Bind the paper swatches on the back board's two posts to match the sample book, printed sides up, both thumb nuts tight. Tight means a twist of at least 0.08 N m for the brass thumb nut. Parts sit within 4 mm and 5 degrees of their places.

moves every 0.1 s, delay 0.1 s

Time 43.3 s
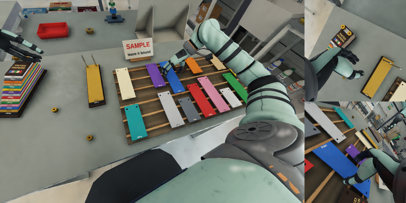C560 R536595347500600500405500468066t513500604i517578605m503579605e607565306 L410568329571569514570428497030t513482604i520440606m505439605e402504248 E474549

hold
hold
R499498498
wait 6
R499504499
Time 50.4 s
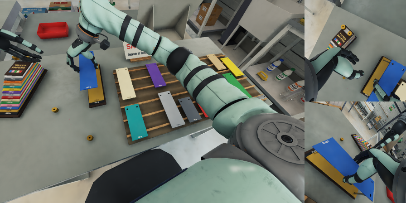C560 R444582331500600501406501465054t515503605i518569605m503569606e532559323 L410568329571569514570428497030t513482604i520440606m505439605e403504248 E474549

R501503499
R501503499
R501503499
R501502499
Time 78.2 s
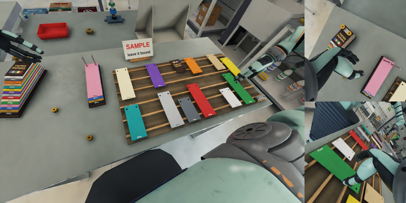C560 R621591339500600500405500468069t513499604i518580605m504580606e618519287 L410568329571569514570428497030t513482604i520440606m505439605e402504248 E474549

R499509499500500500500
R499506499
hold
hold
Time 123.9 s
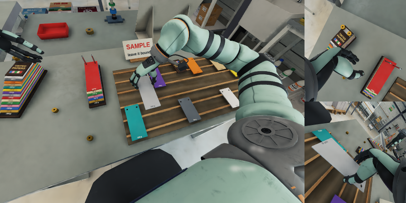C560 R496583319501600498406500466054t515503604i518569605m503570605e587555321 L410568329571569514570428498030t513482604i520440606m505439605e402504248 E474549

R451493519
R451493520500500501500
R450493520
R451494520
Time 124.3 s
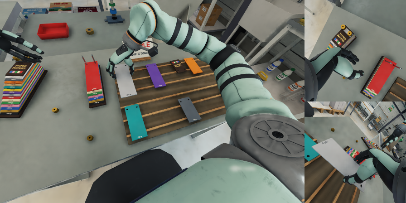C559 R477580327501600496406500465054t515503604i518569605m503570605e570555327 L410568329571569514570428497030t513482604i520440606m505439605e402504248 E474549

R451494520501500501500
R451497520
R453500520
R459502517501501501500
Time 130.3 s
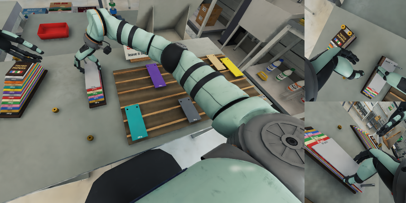C559 R440594342500600498406499465056t514502604i518570605m503570605e526555322 L410568329571569514570428497030t513482604i520440606m505439605e403504248 E474549

Rt500498500i500502500m500503500
Rt500497500i500503500m500503500
Rt500495500i500508500m500508500
Rt499498500
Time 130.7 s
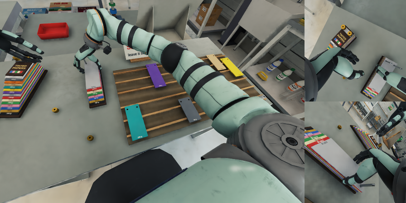C559 R440594342500600498406499465064t514498604i518575606m503575605e526555322 L410568329571569514570428497030t513482604i520440606m505439605e403504248 E474549

Rm501505500
Rt499502501
Ri500501500
Rt499501500
hold
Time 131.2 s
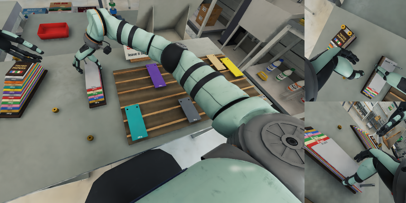C559 R440594342500600498406499465068t513499605i518580605m504580605e526555322 L410568329571569514570428497030t513482604i520440606m505439605e403504248 E474549

hold
R502495499
R503488499
R510485501
R522486506
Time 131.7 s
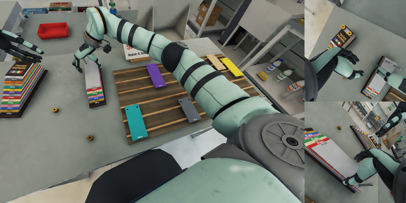C559 R440591342500600499406499465068t513499604i518580605m504580605e528553323 L410568329571569514570428497030t513482604i520440606m505439605e403504248 E474549

R535490510
R543494512
R548498512
R550500509500501500500
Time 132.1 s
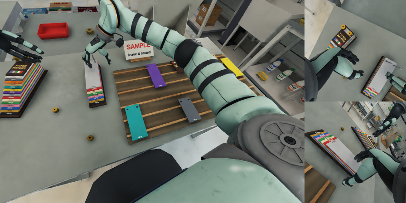C559 R453588347499600499406499465068t513499604i518580605m504580605e540553326 L410568329571569514570428497030t513482604i520440606m505439605e403504248 E474549

R550500506
R550501503
R550502502e540506496
R550503502500500499500
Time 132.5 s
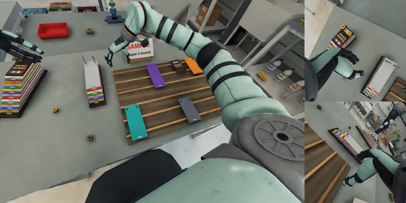C560 R475588350499600500406499466068t513499604i518580605m504580605e561555328 L410568329571569514570428497030t513482604i520440606m505439605e402504248 E474549

R550504501
R550505500499501499500
R547506501
R542508501
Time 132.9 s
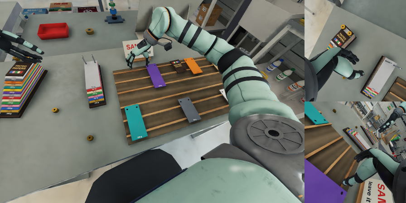C559 R497591351499600500405499467068t513499604i518580605m504580605e580556324 L410568329571569514570428497030t513482604i520440606m505439605e402504248 E474549

R534508500
R523507500
R513504499
R505501499
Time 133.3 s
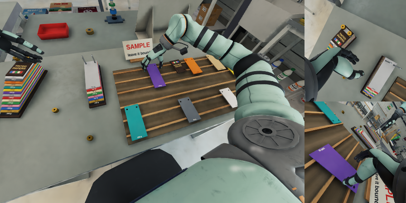C559 R512595352500600500405499468068t513499604i518580605m504580605e592556318 L410568329571569514570428497030t513482604i520440606m505439605e402504248 E474549

hold
hold
hold
R500498498501500500500
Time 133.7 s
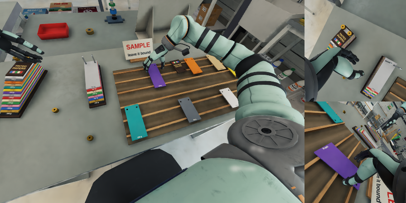C559 R513595352500600499405500467068t513499604i518580605m504580605e592556318 L410568329571569514570428497030t513482604i520440606m505439605e402504248 E474549

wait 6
R499499499
hold
R499498499
hold
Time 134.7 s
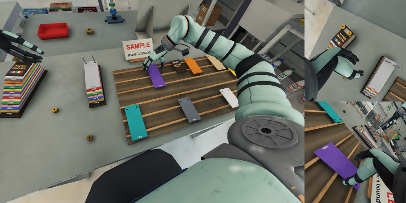C559 R513595352500600500405500467068t513499604i518580605m504580605e592556318 L410568329571569514570428497030t513482604i520440606m505439605e402504248 E474549

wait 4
R500503498
R500508497
R500509498
R500507499
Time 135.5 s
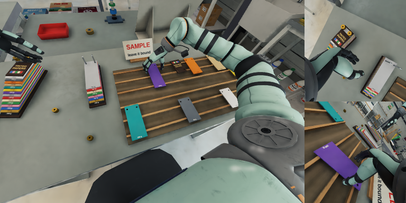C559 R513597352500600500405500467068t513499604i518580605m504580605e592557318 L410568329571569514570428497030t513482604i520440606m505439605e402504248 E474549

R500503499
R500500498
hold
R500498499
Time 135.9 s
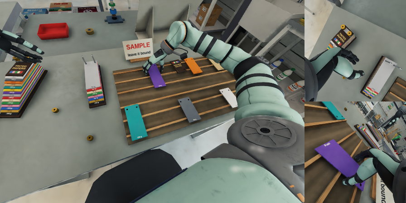C559 R513600352500600500405500467068t513499604i518580605m504580605e592558318 L410568329571569514570428497030t513482604i520440606m505439605e402504248 E474549

Rt501508500i500496500m500494500
Rt502512501i500491501m500490500
Rt501510500
Rt501507500i500493500m500493500
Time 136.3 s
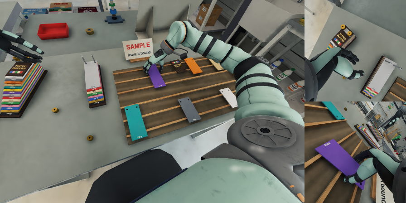C559 R513600352500600500405500467056t514506605i518574606m504574606e592558318 L410568329571569514570428497030t513482604i520440606m505439605e402504248 E474549

Rt501509500m500491499
Rt501510500m500491499
hold
Rt500511499
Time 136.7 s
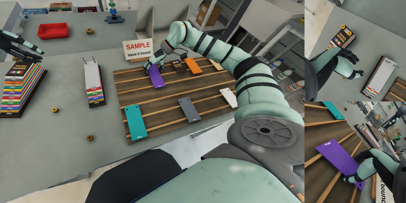C559 R513600352500600500405500467054t515505605i518572606m503571606e592558318 L410568329571569514570428497030t513482604i520440606m505439605e402504248 E474549

hold
Rt499511499
hold
hold
R500492499
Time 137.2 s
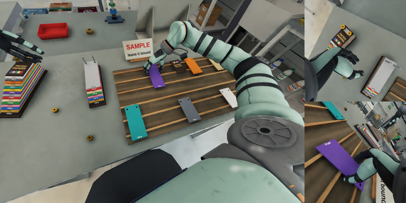C559 R513600352500600500405500467054t515505604i518572606m503571606e592558318 L410568329571569514570428497030t513482604i520440606m505439605e402504248 E474549

R499484499
R494475498499499500500
R486469496
R471473495
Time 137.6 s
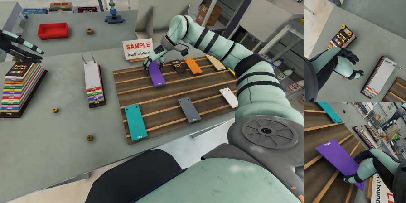C559 R511592352500600499406500467054t515505604i518572606m503571606e590554320 L410568329571569514570428497030t513482604i520440606m505439605e402504248 E474549

R458480494500499500500
R450485493499499500500
R447488493
R446489492500499500500
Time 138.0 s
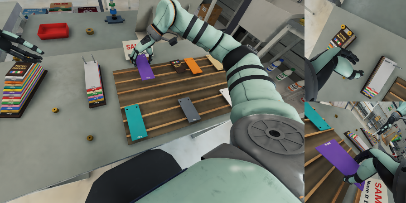C559 R492584349500600498406500466054t515505604i518572606m503571606e573553326 L410568329571569514570428498030t513482604i520440606m505439605e402504248 E474549

R447489492
R447489492500499501500
R447491492
R447495492
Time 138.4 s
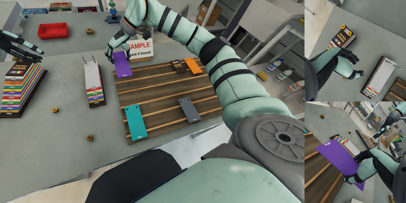C559 R468580346501600497407499464054t515505604i518572606m503571606e550550328 L410568329571569514570428497030t513482604i520440606m505439605e402504248 E474549

R448498492
R454500493
R462502494
R473502496
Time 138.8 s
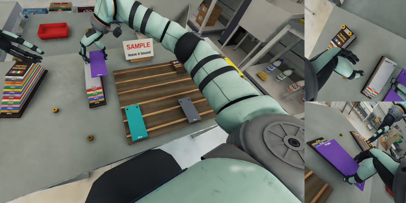C559 R446580343501600497407500464054t515505604i518572606m503571606e530548324 L410568329571569514570428497030t513482604i520440606m505439605e403504248 E474549

R483501497
R493500498
hold
hold
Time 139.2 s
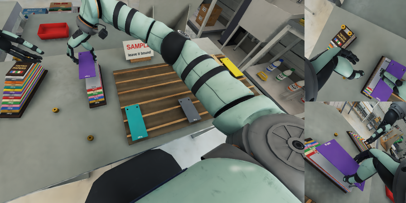C559 R440581343501600497407499464054t515505604i518572606m503571606e525547322 L410568329571569514570428497030t513482604i520440606m505439605e403504248 E474549

hold
hold
hold
R502499499
R503499499
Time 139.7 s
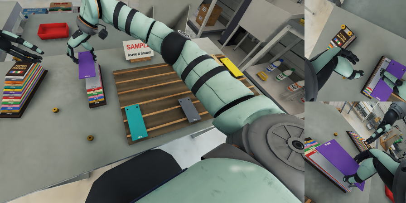C559 R440581343500600498407499464054t515505604i518572606m503571606e525547322 L410568329571569514570428497030t513482604i520440606m505439605e403504248 E474549

hold
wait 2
R501498499
hold
hold
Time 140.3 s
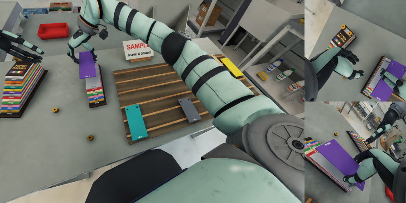C559 R440581343500600497407499464054t515505604i518572606m503571606e525547322 L410568329571569514570428497030t513482604i520440606m505439605e403504248 E474549

R502500498
R502502498501500500500
R502504499
R502504499
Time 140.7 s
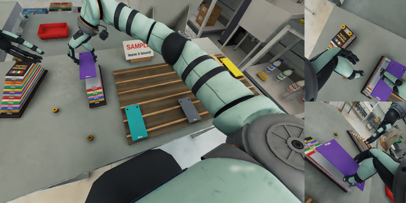C559 R440582343500600498407499464054t515505604i518572606m503571606e526548322 L410568329571569514570428497030t513482604i520440606m505439605e403504248 E474549

R501503499
R501503499
R501502498
R501501498
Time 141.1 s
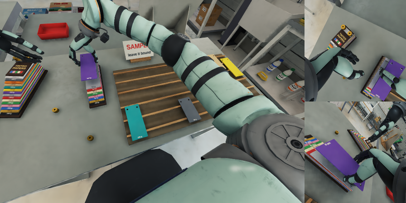C559 R440584343500600498407500464054t515505604i518572606m503571606e526549322 L410568329571569514570428497030t513482604i520440606m505439605e403504248 E474549

R502500499
hold
hold
hold
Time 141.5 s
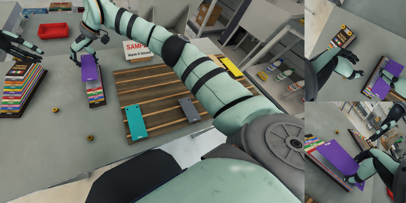C559 R440585343500600498407500464054t515505604i518572606m503571606e526549322 L410568329571569514570428497030t513482604i520440606m505439605e403504248 E474549

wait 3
R501500499
R501501499
R501504498
R501507498
R502509499
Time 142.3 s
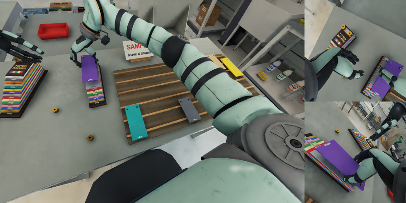C559 R440586343500600498407499464054t515505604i518572606m503571606e526550322 L410568329571569514570428497030t513482604i520440606m505439605e403504248 E474549

R502509499
R501509498
R501508498
R501505498
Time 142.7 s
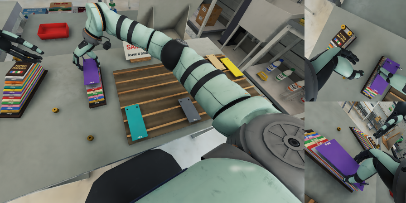C559 R440592343500600498407499464054t515505604i518572606m503571606e526553322 L410568329571569514570428497030t513482604i520440606m505439605e403504248 E474549

R502502499
hold
hold
hold
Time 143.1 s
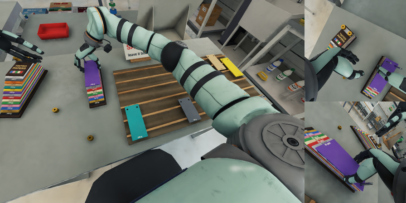C559 R440593343500600498407499464054t515505604i518572606m503571606e526554322 L410568329571569514570428497030t513482604i520440606m505439605e403504248 E474549

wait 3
Rt500505500i500498500m500496500
Rt501500500i500499500m500499500
Rt500499500i500501500m500501500
Rt500499500i500502500m500502500
Rt500498500i500503500m500502500
Rt500497500i500503500m500503500
Rt499494500i500507500m500508500
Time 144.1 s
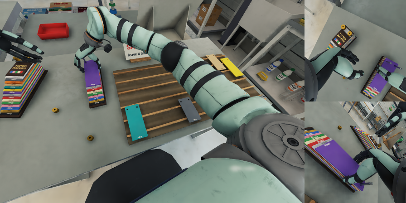C559 R440593343500600498407499464058t515503604i518574606m503573606e526554322 L410568329571569514570428497030t513482604i520440606m505439605e403504248 E474549

Rt498495500
Rt498497500m500505499
Rt499500500
hold
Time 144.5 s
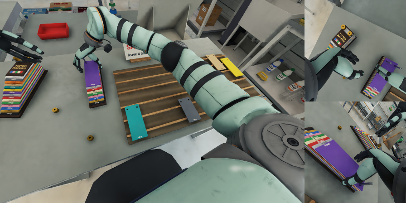C559 R440593343500600498407500464071t513497604i518581606m503581606e526554322 L410568329571569514570428497030t513482604i520440606m505439605e403504248 E474549

hold
Rt499500500
hold
R501494498
R501487499
R506480500
R512473502
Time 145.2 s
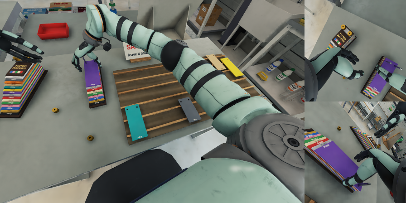C559 R440591343500600498407500464071t513498604i518581606m503581605e526552322 L410568329571569514570428497030t513482604i520440606m505439605e403504248 E474549

R518468505
R524467507
R523471506
R517479504
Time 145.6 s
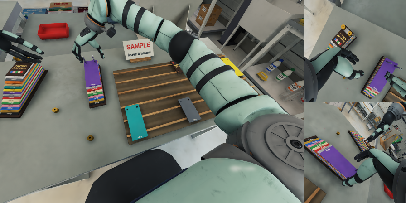C559 R448576346500600499407499464071t513498604i518581606m503581605e534545326 L410568329571569514570428497030t513482604i520440606m505439605e403504248 E474549

R510487502e503498501
R505494500
hold
hold
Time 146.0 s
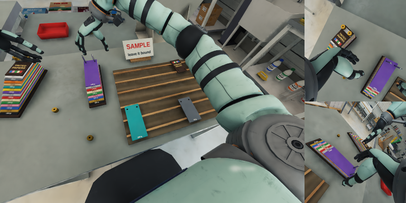C560 R452572347500600498407499464071t513498604i518581606m503581605e536544326 L410568329571569514570428497030t513482604i520440606m505439605e403504248 E474549

hold
B501496502
B502484506
B504468512
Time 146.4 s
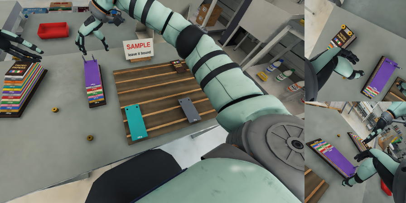C559 R452572347500600499407500464071t513498604i518581606m503581605e537544326 L410568329571568515570428497030t513482604i520440606m505439605e403504248 E474549

B505457517
B506454518
B505458516
B503470512
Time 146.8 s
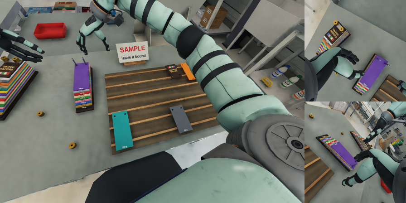C560 R452572347499600498407499464071t513498604i518581606m503581605e534544325 L410568329571569514570429498030t513482604i520440606m505439605e401504247 E474549

B502486506
hold
hold
hold
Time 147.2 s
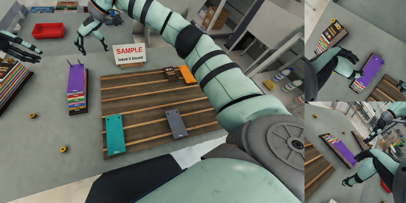C559 R452572347500600499407500464071t513498604i518581606m503581605e537544326 L410568329571568515569428497030t513482604i520440606m505439605e403504248 E474549

hold
hold
hold
hold
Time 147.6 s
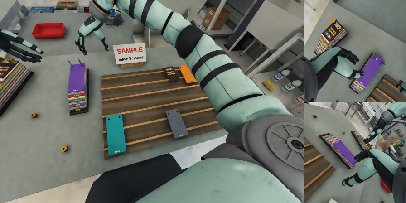C560 R452572347500600498407499464071t513498604i518581606m503581605e536544326 L410568329571569514570429497030t513482604i520440606m505439605e402504247 E474549

hold
R508499499t500503500i500497499m500497500 L494499496500501500500
R519501500t500507501i500499500m500498500 L488498493500502500500e491510498
R532502500t500502500m500498500 L481498490500503500500
